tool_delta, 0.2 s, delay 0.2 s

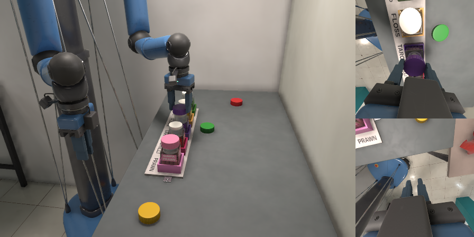R -252 399 603, 0 100 0, -16 0 -99, 17. L -1 417 910, 1 100 0, 91 -1 -41, 54. Base. Camera 541, -1 45 89, 100 2 0

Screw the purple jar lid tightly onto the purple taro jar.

R500500500 L500500512500500500486 B500500500
